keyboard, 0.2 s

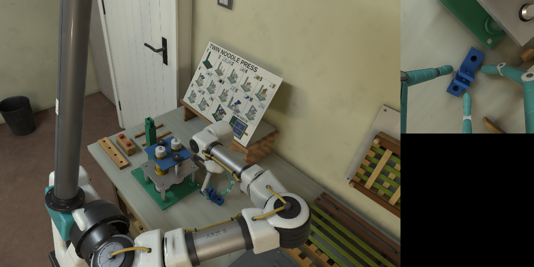R 86 899 726, 0 100 0, 62 0 79, 56, tips 0 -35 199, 29 17 200, -30 17 200. Base. Camera 929, 3 64 77, 100 -4 0

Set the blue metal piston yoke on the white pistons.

> f8
